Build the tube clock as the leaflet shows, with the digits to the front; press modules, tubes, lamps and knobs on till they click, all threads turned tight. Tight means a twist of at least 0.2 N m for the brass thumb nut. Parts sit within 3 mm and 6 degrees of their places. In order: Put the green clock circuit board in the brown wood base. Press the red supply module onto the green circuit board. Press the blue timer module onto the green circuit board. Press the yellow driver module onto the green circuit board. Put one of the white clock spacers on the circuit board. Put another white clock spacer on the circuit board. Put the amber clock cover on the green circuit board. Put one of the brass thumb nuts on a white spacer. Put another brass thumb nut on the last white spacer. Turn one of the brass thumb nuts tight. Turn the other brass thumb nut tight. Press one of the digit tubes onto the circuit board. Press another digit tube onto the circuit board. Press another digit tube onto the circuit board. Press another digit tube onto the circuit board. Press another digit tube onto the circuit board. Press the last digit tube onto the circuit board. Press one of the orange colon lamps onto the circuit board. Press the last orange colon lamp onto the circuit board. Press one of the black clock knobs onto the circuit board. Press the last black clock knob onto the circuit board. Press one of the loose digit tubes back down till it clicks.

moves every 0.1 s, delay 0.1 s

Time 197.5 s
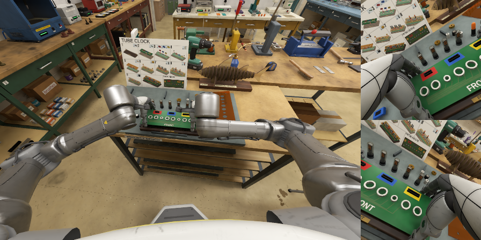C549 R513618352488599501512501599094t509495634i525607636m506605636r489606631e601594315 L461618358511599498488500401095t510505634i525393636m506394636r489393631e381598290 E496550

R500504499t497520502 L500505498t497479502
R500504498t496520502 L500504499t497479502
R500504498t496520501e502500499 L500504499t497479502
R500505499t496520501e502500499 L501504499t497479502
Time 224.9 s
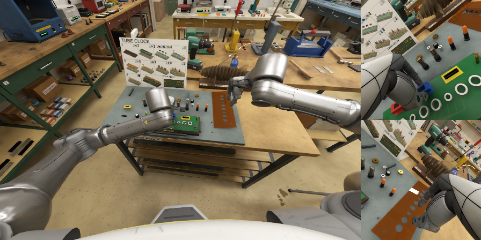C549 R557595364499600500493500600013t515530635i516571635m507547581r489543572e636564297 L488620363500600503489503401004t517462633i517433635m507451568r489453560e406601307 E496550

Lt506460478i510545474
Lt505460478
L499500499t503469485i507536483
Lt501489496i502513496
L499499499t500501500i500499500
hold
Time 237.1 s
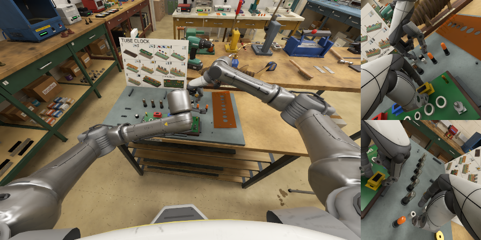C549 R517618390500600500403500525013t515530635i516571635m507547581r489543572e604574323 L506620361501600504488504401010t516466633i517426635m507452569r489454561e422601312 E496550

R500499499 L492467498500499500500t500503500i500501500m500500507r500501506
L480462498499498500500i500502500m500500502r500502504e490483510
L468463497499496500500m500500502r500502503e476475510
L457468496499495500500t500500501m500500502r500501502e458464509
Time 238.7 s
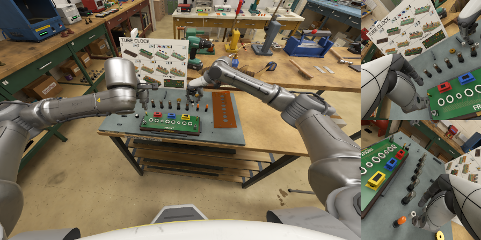C549 R518618390500600500403500525013t515530635i516571635m507547581r489543572e604574323 L461595357500600500507500400016t515472635i517426635m507453580r489457571e380568307 E496550

R499503499 Lt501495499i500503499
R499506499 Lt502483496i502515496m500500498r500500498
R500509499 Lt500499500i500501500m500500501r500500501
R500511499 Lt500491497i501508498m500500499r500500499
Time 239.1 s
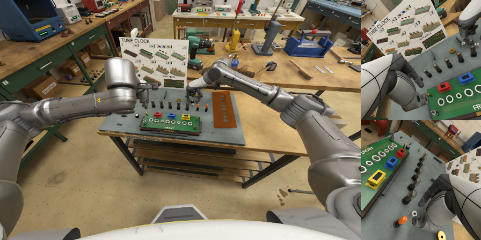C549 R517620390500600500403500525013t515530635i516571635m507547581r489543572e604575323 L461595357500600500507500400002t517462633i518435633m507453579r489457570e380568307 E496550

R500512498 Lt499508502i499494502m500500501r500500501
R499511498
R500508498
R500505499
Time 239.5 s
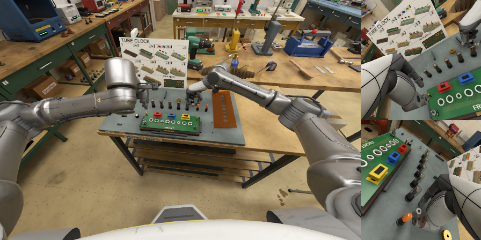C549 R517625390500600500403500525013t515530635i516571635m507547581r489543572e603578323 L461595357500600500507500400010t515468634i517430635m507453580r489457571e380568307 E496550

R500502499
hold
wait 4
L501499499
hold
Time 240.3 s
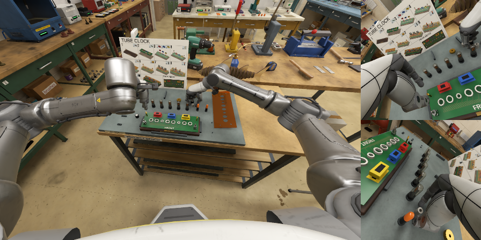C549 R517626390500600500403500525013t515530635i516571635m507547581r489543572e603578322 L461595357500600500507500400012t515469635i517429635m507453580r489457571e380568307 E496550

hold
hold
Rt501505500i500497500
Rt501507500i500495500
hold
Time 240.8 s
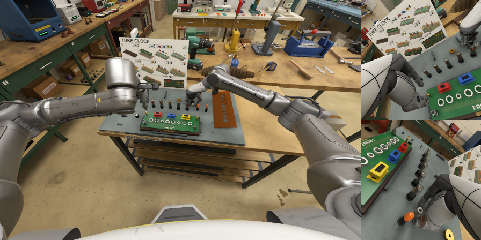C549 R517626390500600500403500525009t516533635i516569635m507547580r489543572e603578322 L462595357500600500507500400012t515469635i517429635m507453580r489457571e381568307 E496550

Rt501505500i501495500
Rt501505500i501495500
Rt500503500i500497500
Rt501506498i501494498m500500499r500500499
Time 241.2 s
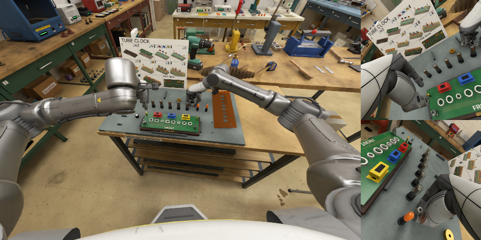C549 R517626390500600500403500525002t516538635i517565636m507547580r489543572e603578322 L462595357500600500507500400012t515469635i517429635m507453580r489457571e381568307 E496550

Rt501512495i502488495m500500496r500500497
Rt502517493i503483493
Rt501516494i502485494m500500497r500500497
R500495499t501516494i502485494m500500497r500500497 L504498502500502500500
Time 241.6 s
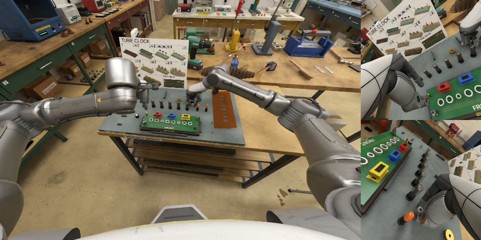C549 R517626390500600500403500525000t517539634i517563635m507547577r489543569e603578322 L462595357500600500507500400012t515469635i517429635m507453580r489457571e381568307 E496550

R500489499t501513496i502487496m500500497r500500497 L511496508500507500500
R500480497500503500500t500508498i501492498m500500497r500500497e503488503 L519496515500512500500
R501472493500507500500t500506498i501494498m500500497r500501497 L525498520500516500500
R502470489500512500500t500507498i501493498m500500497r500501497 L528499523501518500500
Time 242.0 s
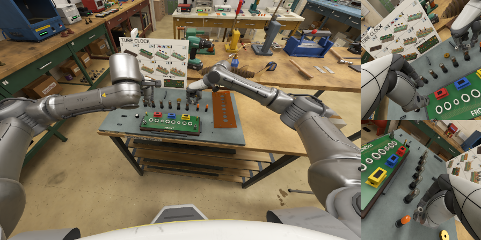C549 R517621389500600500404500527001t517539634i517563635m507548573r489544565e604576323 L467594362500600499495499400012t515469635i517429635m507453580r489457571e383567309 E496550

R501474486500516500500t500509497i501491497m500500497r500501497 L530500524501520499500
R501481484500518500500t501511497i502490497m500500497 L530501525501520499500
R500486484500519500500t501512496i502488496m500500497r500501498 L530501525500519499500
R501489485500519500500t501514496i502486495m500501498 L530502525500519499500
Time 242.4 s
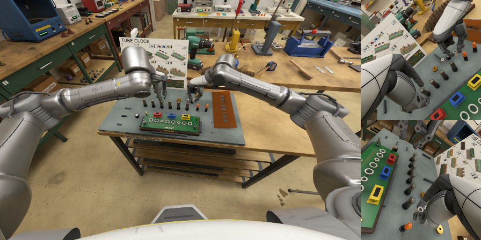C549 R518611384500600500413500548001t517539634i517564635m507548570r489545561e610573321 L479595373499600500468499405012t515469635i517429635m507453580r489457571e390566315 E496550

R501492485500518500500t501515495i502485494r500502499 L530503525501519499500
R501493484500518500500t501516495i503484494 L530504525501520499500
R501494484500519500500t501516494 L529504525501520499500
R501495484500519500500t501516494 L529504525501519499500
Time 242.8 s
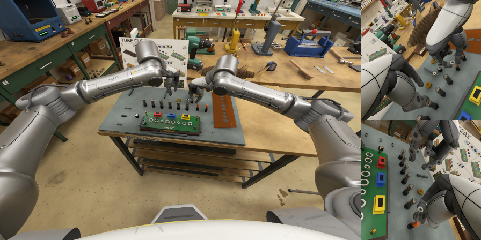C549 R518608378500600500429499570000t517539634i517563635m507549568r489547560e613575318 L492596383500600499443499418012t515469635i517429635m507453580r489457571e400565320 E496550

R500495484500518500500t501516494 L530505525501519499500
R500496484500518500500t501515495 L529507525501519500500
R500497484500518500500t501515495 L528509525501519500500
R500498484499519499500t501515495 L525511521501516499500
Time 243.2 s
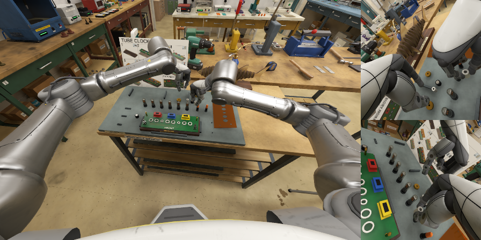C549 R519606372499600501450499586000t517539634i518563635m507549568r489547560e612578316 L504599394499600499423499436012t515469635i517429635m507453580r489457571e412563326 E496550

R500499485499519499500t501516495 L518513515501512499500
R500499485500518499500t501516494 L510510508501507499500
R500499484500518500500t501516494 L503505502
R500500484500518499500t501516494 Le503499501
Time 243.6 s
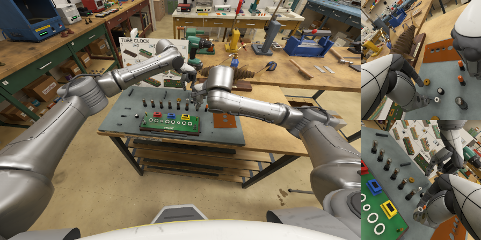C549 R519606366499600501474499597000t517539634i518563635m507549568r489547560e609582317 L511604400500600499414499449012t515469635i517429635m507453580r489457571e424562329 E496550

R500502484500518499500t501515495 L499499498501500500500
R500503485500518499500t501515495
R500504485499517499500t501515495e486505506
R499506488499514499500t501516495e491498507
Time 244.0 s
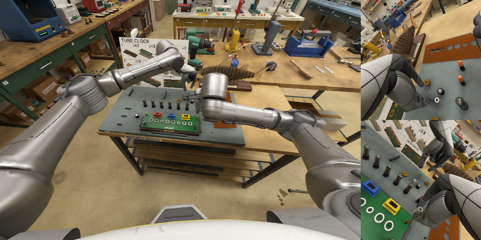C549 R520607360499600501501499600000t517539634i518563635m507549568r489547560e604586318 L511604400500600500414500449012t515469635i517429635m507453580r489457571e424562329 E496550

R499508492500509499500t501516495e497495505
R500508496500504499500t501516494e500497502
Rt501510496i501489496m500500499e501498501
Rt501506498i501493498
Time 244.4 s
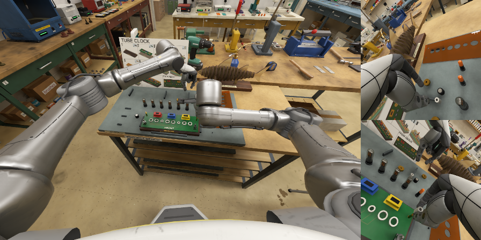C549 R520610357500600501512499599000t517539634i518563635m507549568r489547560e602585320 L511604400500600500414500449012t515469635i517429635m507453580r489457571e424562329 E496550

hold
Ri501494498m500500501
R499499498t501507498r500499501
hold
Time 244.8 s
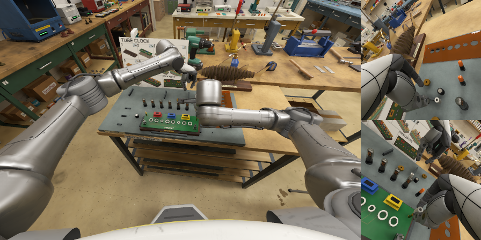C549 R520610357500600500512500599001t517538634i517563635m507549568r489547560e602585320 L511604400500600500414500449012t515469635i517429635m507453580r489457571e424562329 E496550

L498499499
R499499499
hold
hold
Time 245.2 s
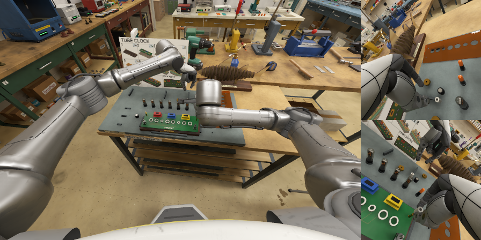C549 R520610357500600500512500599001t517539634i517564635m507549568r489546561e602585320 L510604400500600500414500449012t515469635i517429635m507453580r489457571e424562329 E496550

hold
R499500499501500500500
R499503498502500500500
R499505497503500499500
R500505497
R500504498
